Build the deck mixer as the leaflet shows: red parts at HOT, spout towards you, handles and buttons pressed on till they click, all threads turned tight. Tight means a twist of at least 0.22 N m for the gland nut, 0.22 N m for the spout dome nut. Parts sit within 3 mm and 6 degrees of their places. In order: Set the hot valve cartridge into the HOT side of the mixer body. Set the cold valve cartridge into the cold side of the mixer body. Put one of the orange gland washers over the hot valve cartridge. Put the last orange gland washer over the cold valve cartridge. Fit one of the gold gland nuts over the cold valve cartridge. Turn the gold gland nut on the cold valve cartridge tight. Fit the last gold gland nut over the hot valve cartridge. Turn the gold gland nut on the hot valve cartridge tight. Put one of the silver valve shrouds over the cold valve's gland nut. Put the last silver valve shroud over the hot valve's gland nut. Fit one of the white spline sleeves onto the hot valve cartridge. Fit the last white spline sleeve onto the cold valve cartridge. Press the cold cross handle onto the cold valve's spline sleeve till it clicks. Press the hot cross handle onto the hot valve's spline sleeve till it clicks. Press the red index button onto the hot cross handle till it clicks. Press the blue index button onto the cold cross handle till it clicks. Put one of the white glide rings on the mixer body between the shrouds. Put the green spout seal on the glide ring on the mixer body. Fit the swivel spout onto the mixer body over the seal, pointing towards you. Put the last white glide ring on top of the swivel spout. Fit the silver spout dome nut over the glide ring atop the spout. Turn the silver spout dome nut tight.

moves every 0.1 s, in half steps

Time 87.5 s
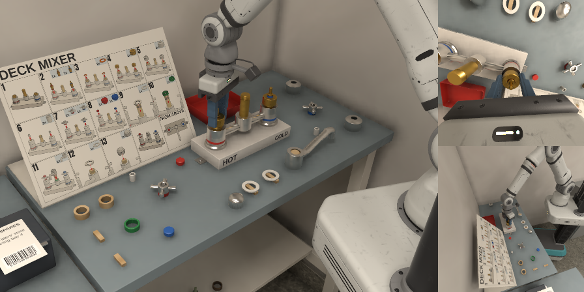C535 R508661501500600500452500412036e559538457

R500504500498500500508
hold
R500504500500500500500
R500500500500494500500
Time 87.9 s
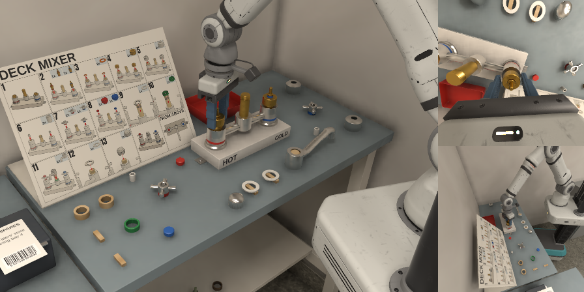C535 R508662501500600500453500412044e559539457

R500500500500456500500
R500500500500416500500
R500500500500396500500
R500498498500394502500
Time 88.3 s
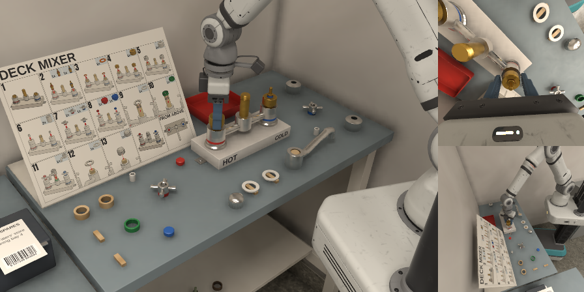C535 R508662501500600500509500400044e558539457

R500500500500392502500
R500500500500392500500
R500500500500392500500
R500500500500392500500
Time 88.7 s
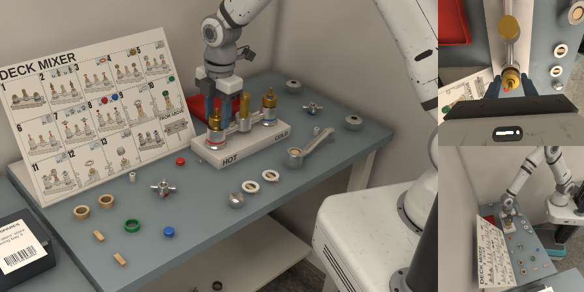C535 R507662501500600500577500436044e558539457

R502500500500392500500
R500500500500392500500
R500500500500392500500
R500500500500392500500
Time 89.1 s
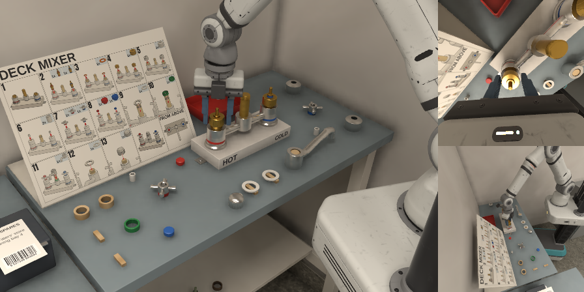C535 R508662501500600500600500499044e558539457

R500500500498392500500
R500500498498392500500
R500500500500392502500
R500500500500392502500
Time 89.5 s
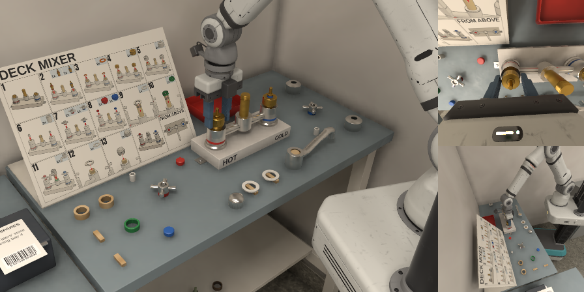C535 R508662501500600500572500569044e558539457

R500498500500392500500
R500500500500390500500
R500500500500390500500
R500500500500392500500
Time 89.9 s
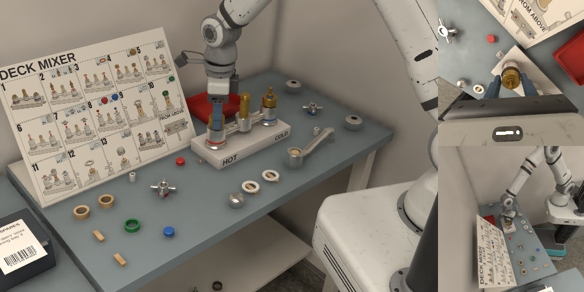C535 R508662501500600500492500600044e558539457

R500500500500392502500
R500500500500392502500
R500500500500392500500
R500498500500392500500
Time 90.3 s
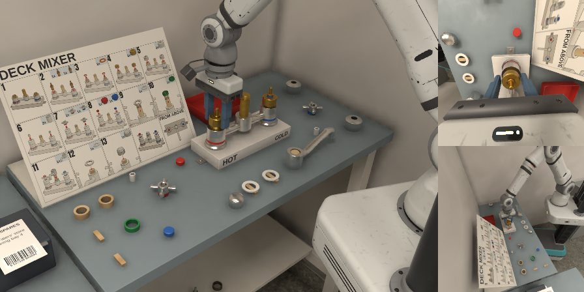C535 R507662501500600500424500565044e558539457

R500500498500392500500
R500500500500392502500
R500500500500392502500
R500500500500400500500
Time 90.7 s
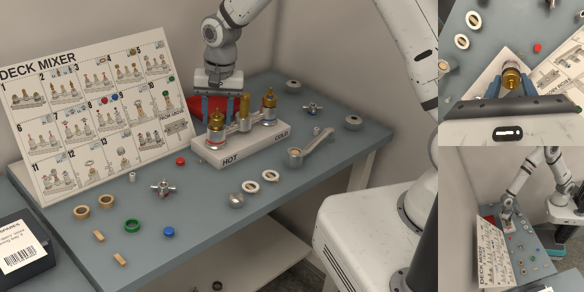C535 R507662501500600500400500493044e558539457

R500500500500436500500
R500500500500474500500
hold
hold
R500498498500502500488
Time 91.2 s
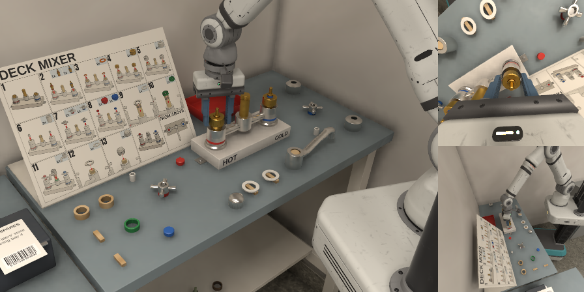C535 R508662501500600500404500473044e558539457

hold
hold
hold
R502500500500506500500
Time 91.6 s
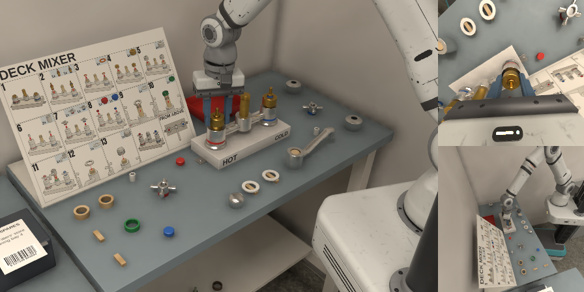C535 R507662501500600500403500474036e558539457

R502500500500542500494
R502500500500584500500
R502500500500604500500
R502500500500608500500
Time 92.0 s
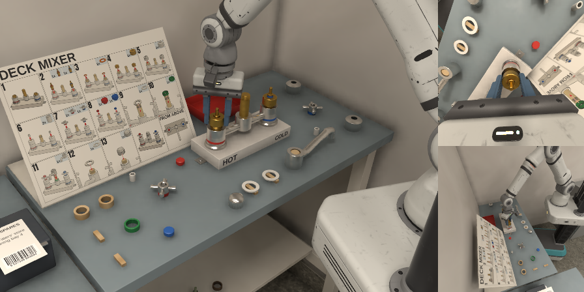C535 R507662501500600500402500522036e558539457

R502500500500610498500
R502500500500610498500
R502500500500610498500
R502500500500610498500
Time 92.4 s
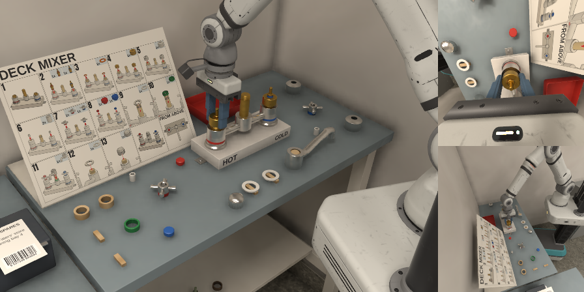C535 R507662501500600500447500585036e558539457

R502500500500608498500
R502500500500608498500
R502500499499608498500
R502500499499608498500
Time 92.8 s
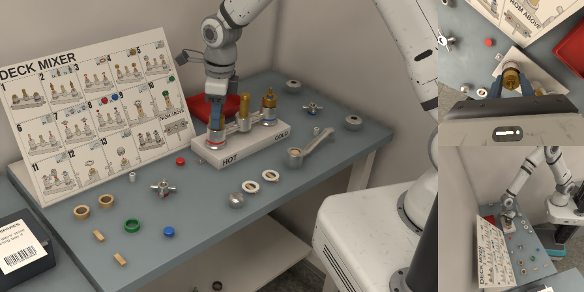C535 R507662501499600500512500599036e558539457

R502500499499608498500
R502500499499608498500
R502500499499608498500
R502500499499608498500
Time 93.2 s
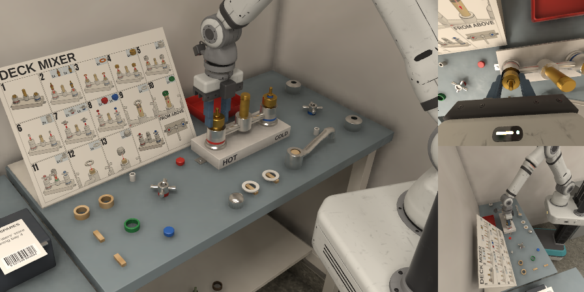C535 R507662501500600500578500562036e558539457

R502500499499610498500
R502500499498610500500
R502500499498608500500
R500500498499608498500
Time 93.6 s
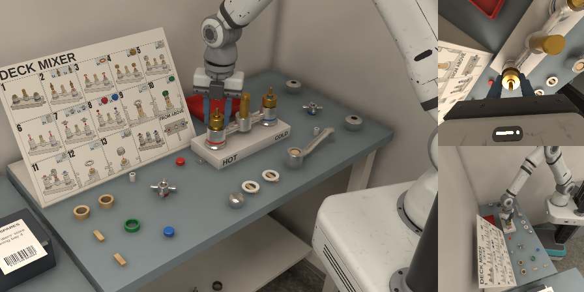C535 R507662501500600500598500479036e558539457

R500500498499608498500
R500500498498608500500
R500500498498608500500
R500500498499608498500
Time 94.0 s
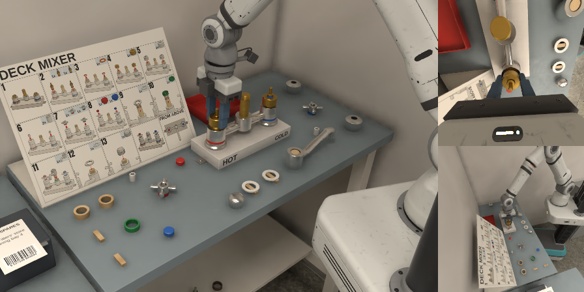C535 R507662501499600500562501422036e558539457

R500500498499608498500
R500500498498608500500
R500500500498610500500
R500500500498602500500
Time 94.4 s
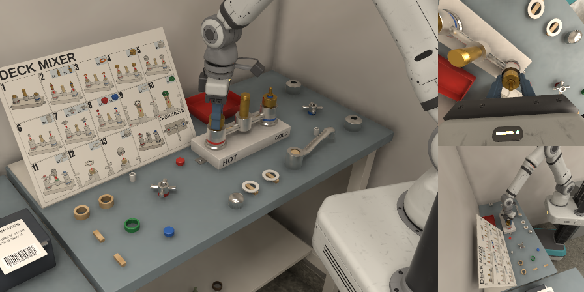C535 R507662501500600501479500402036e558539457

R500500500498564500500
R500500500498526500500
hold
hold
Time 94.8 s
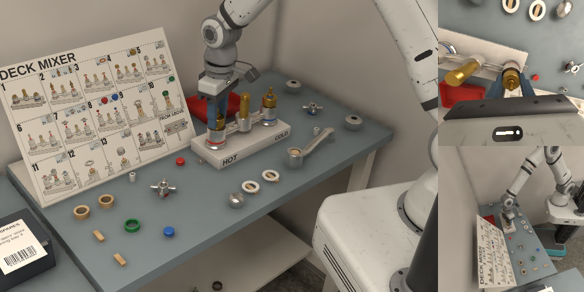C535 R507662501500600501452500412036e558539457

R500500500498500500510
R500500500498500500508
hold
hold
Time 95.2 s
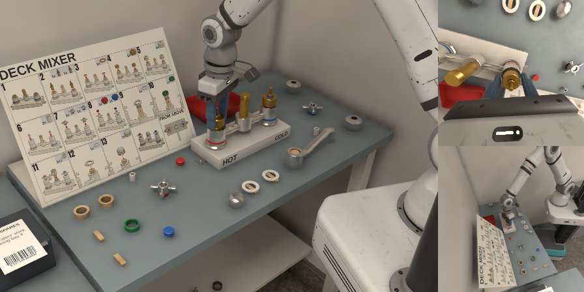C535 R507662501500600500452500412044e558539457

R500500500500492500500
R500500500500456500500
R500498500500416500500
R500498500500396502500
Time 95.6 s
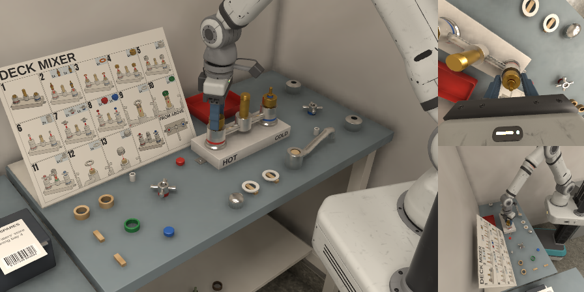C535 R507662501500600500490500401044e558539457

R500498498500392502500
R500500498500392500500
R500500500500392500500
R500500500500392500500
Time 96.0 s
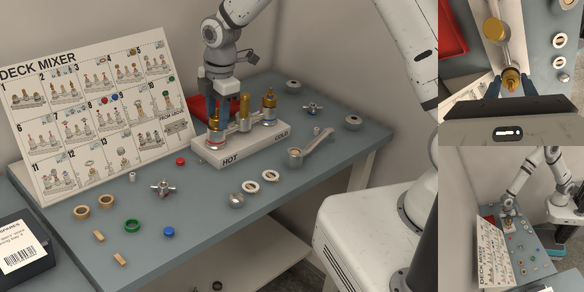C535 R507662501500600500563500422044e558539457

R500500500500392502500
R500500500500392502500
R500500500500392500500
R502498500500392500500
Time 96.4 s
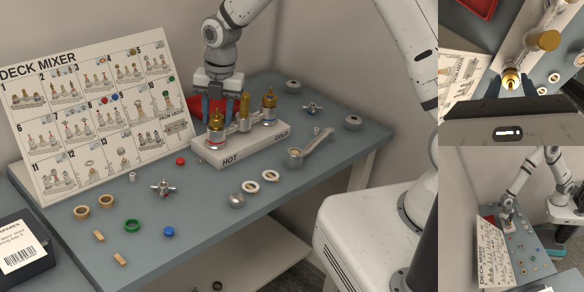C535 R507662501500600500599500489044e558539457

R500498500500392500500
R500500500500392500500
R500500500500392500500
R500500500500392500500
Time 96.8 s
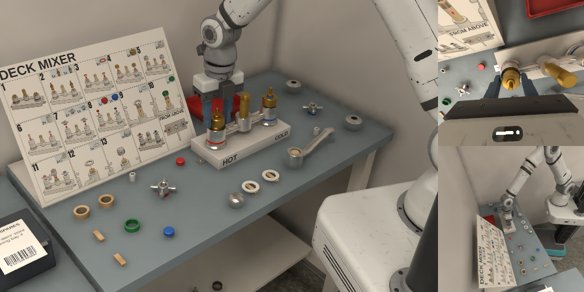C535 R507662501500600500578500562044e558539457

R500498500500392500500
R500500498500392500500
R500500498500392502500
R500500500500392502500
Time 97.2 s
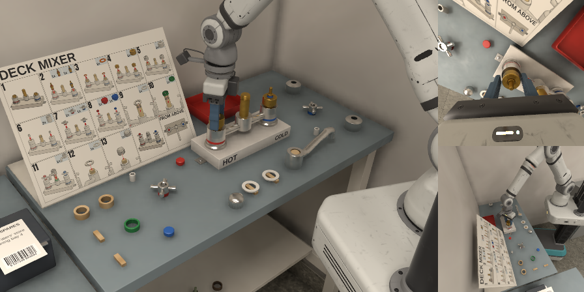C535 R507662501500600500521500598044e558539457

R500498500500392500500
R500500500500390500500
R500500500500390500500
R502500500500392500500
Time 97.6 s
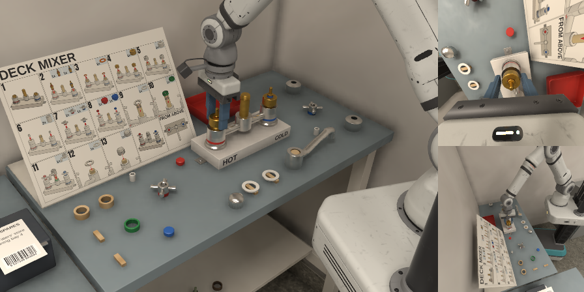C535 R507662501500600500438500578044e558539457

R500498500500392500500
R500498500500392500500
R500500500500392502500
R500500500500392502500
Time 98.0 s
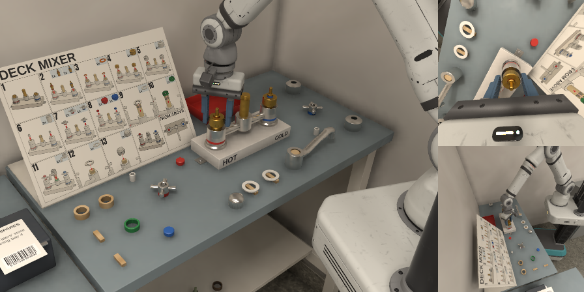C535 R507662501500600500401500512044e558539457

R500500500500400500500
R500498500500436500500
R500500500500474500500
hold
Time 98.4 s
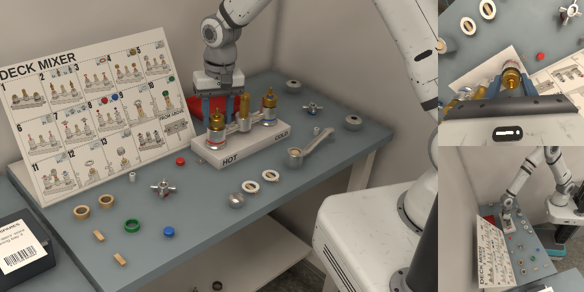C535 R507662501500600500404500473044e558539457

hold
R500500498500502500488
hold
hold
hold
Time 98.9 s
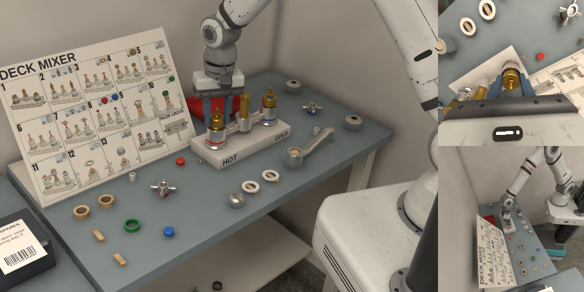C535 R507662501500600500403500474037e558539457

R502498500500506500500
R502498500500542500493
R502498500500584500504
R502498500500604500500
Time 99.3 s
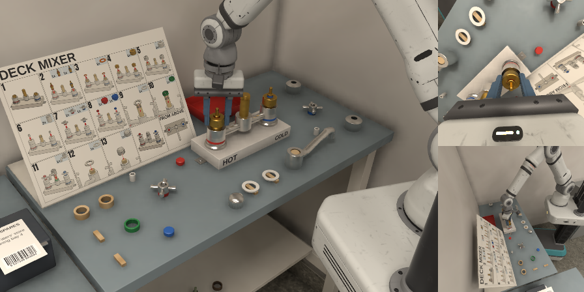C535 R507662501500600500400500503036e558539457

R502498500500608500500
R502498500500610498500
R502498500500610498500
R502498500500610498500
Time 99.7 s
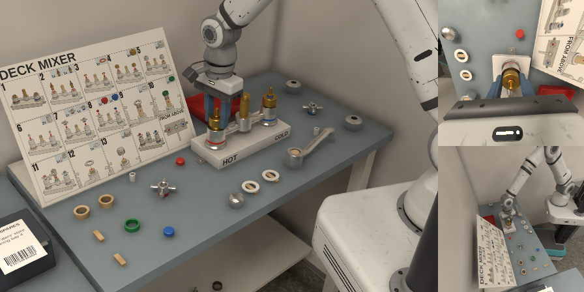C535 R507662501500600500431500572036e558539457

R502498500500610498500
R502498500500608498500
R502498500500608498500
R502498499500608500500
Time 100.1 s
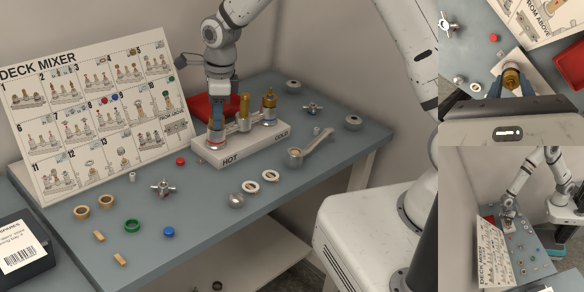C535 R507662501500600500492500600036e558539457

R502498499500610500500
R502498499498610500500
R502498499498608500500
R502498499499608498500
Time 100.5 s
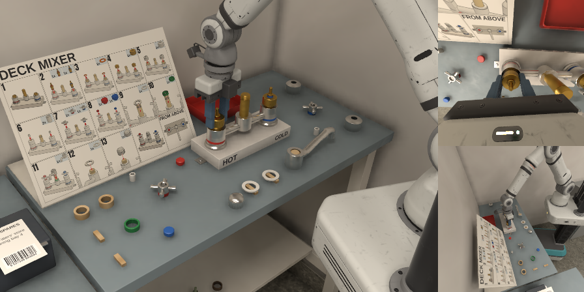C535 R507662501500600500572500569036e558539457

R502498499499608498500
R502498499500608500500
R502498499500608500500
R502498499500608498500
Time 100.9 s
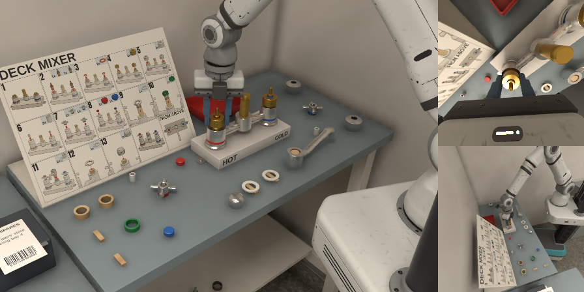C535 R507663501500600500600500498036e558539457

R500498498500608498500
R500498498500608498500
R500498498500608498500
R500498498498608500500
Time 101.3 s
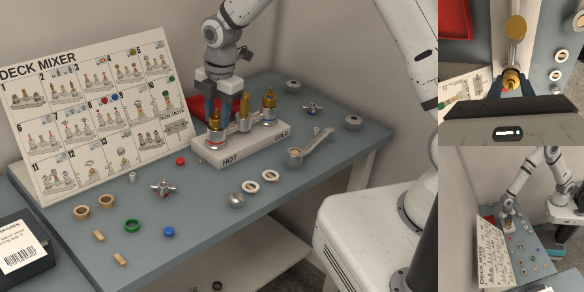C535 R507663501500600500570501428036e558539457

R500498498498608500500
R500498498499608498500
R500498498499610498500
R500498500498610500500
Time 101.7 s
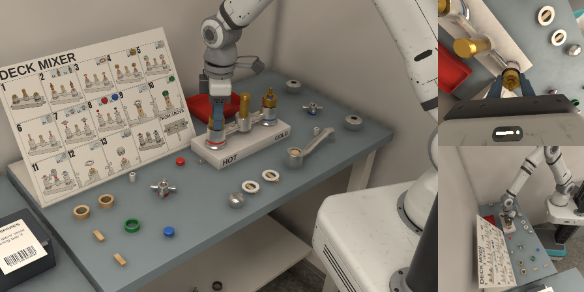C535 R507663501500600500499500400036e558539457

R500498500500602500500
R500498500500564500500
hold
R500498500500504500500
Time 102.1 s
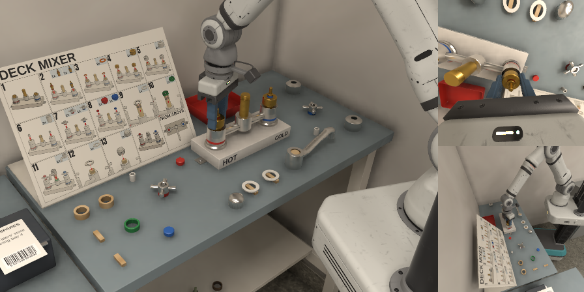C535 R507663501500600500453500412036e558539457

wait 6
R500496500
hold
hold
R500496500500500500510
R500496500500500500507
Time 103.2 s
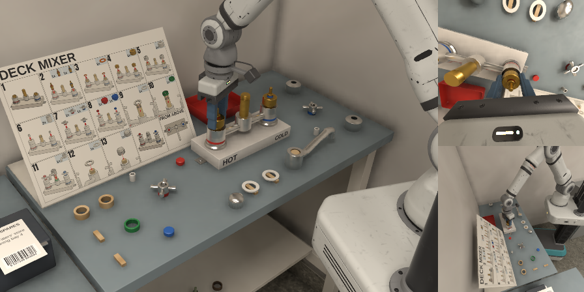C535 R507663501500600500452500412039e558539457

hold
hold
R500502500498476500500
R500502500498436500500
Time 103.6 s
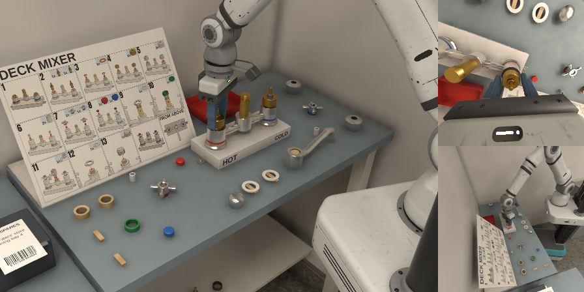C535 R507662501500600500458500409043e558539457

R500500500500404500500
R500498498500394502500
R500498498500392502500
R502500500500392500500
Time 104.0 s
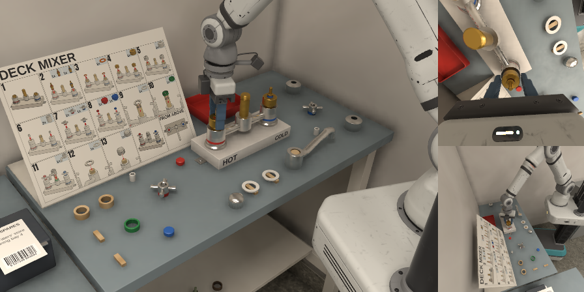C535 R507662501500600500528500404043e558539457

R502500500500392500500
R500500500500392500500
R500500500500392502500
R500500500500392502500
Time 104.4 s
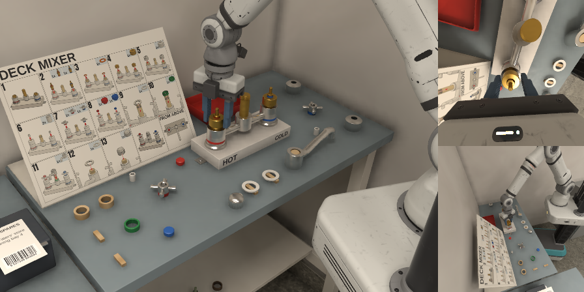C535 R507662501500600500588500452043e558539457

R500498500500392500500
R500498500500392500500
R500500500500392500500
R500500500500392500500
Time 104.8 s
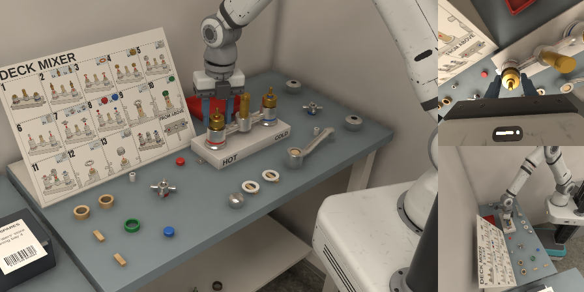C535 R508662501500600500593500537043e558539457

R500500500500390500500
R500500498500390500500
R500500500500392500500
R500498500500392502500
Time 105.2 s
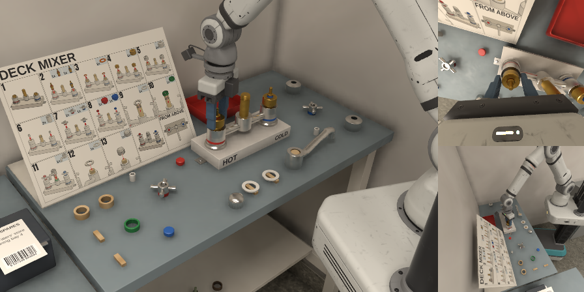C535 R507662501500600500540500592043e558539457

R500498500500392502500
R500498500500392500500
R500500500500392500500
R500500500500392500500
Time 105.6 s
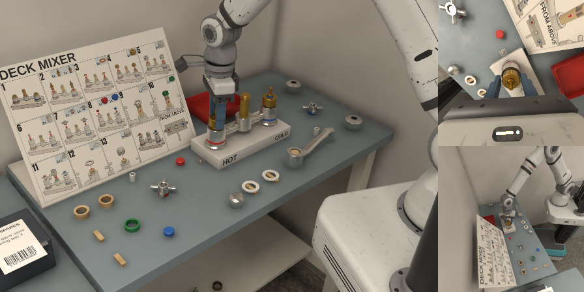C535 R507662501500600500463500593043e558539457

R502500500500392500500
R500500498500392500500
R500500498500392500500
R500500500500392502500
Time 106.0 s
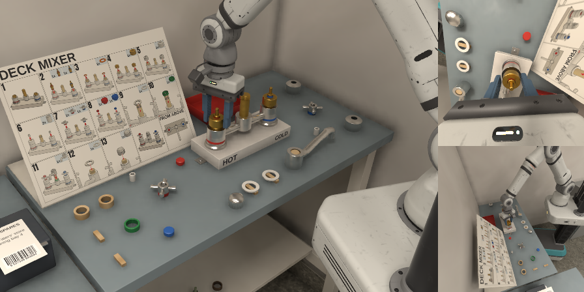C535 R507662501500600500408500540043e558539457

R500498500500392502500
R500498500500392500500
R500498500500416500500
R500500500500456500500
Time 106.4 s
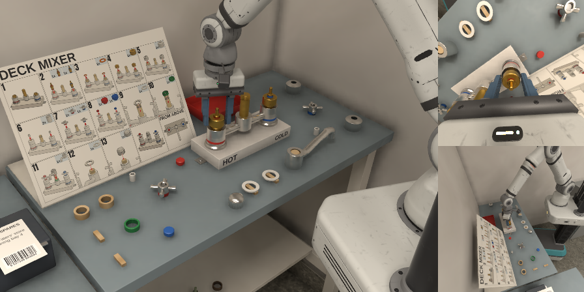C535 R507662501500600500403500475043e558539457

hold
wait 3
R500500500500500500488
hold
hold
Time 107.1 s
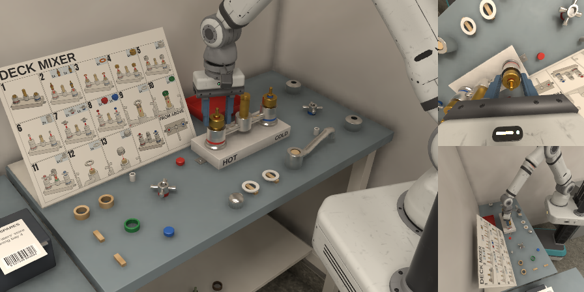C535 R507662501500600500404500473043e558539457

hold
hold
hold
R502498500500508500493
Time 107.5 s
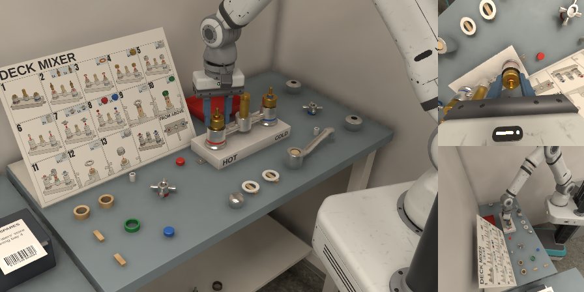C535 R507662501500600500404500474036e558539457

R502498500500544500504
R502500500500584500500
R502500500500604500500
R502500500500608500500
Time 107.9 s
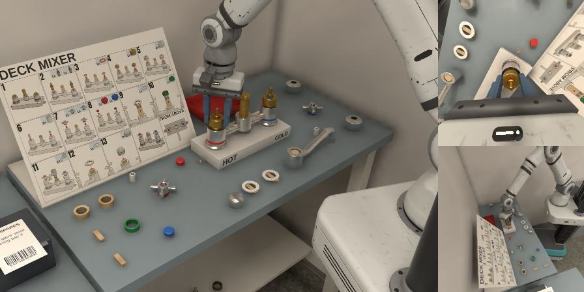C535 R507662501500600500405500531036e558539457

R502500500500610500500
R502500500500610498500
R502500500500610498500
R502500500500608498500
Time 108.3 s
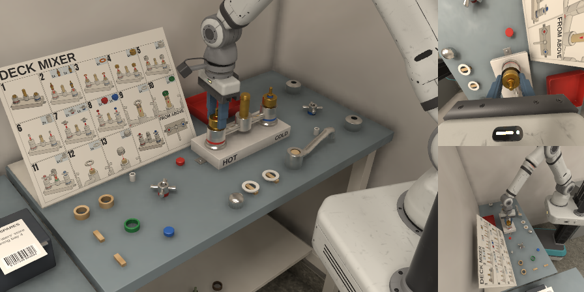C535 R507662501500600500456500590036e558539457

R502500500500608498500
R502500500500608498500
R502500500499608498500
R502500500499608498500
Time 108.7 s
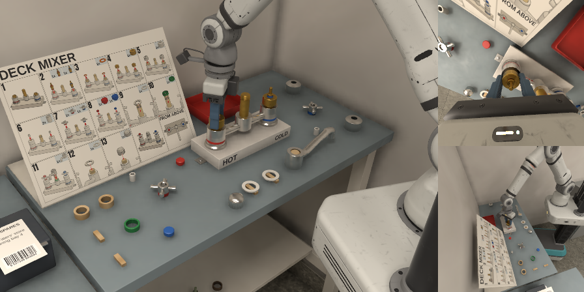C535 R507662501500600500531500595036e558539457

R502500500499608498500
R502500500500608500500
R502500500500608500500
R502500500500608500500
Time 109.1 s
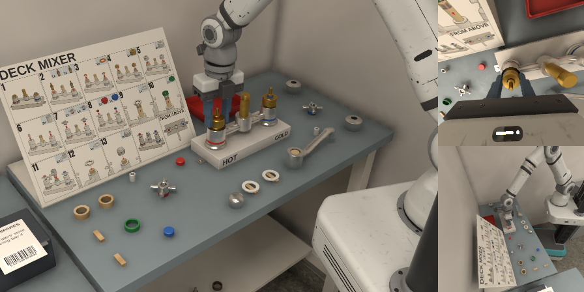C535 R507662501500600500584500554036e558539457

R502500500500608498500
R502500500500610498500
R502500500500610498500
R502500500500608498500
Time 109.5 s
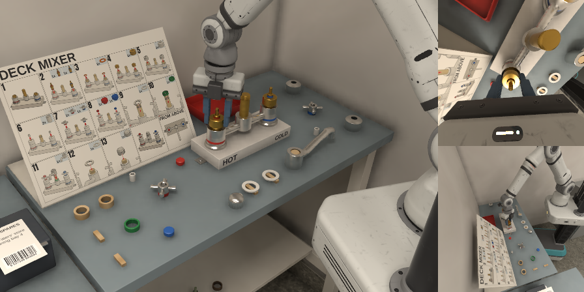C535 R507662501499600500595501469036e558539457

R502500500499608498500
R502500500499608498500
R502500500499608498500
R502500500499608498500
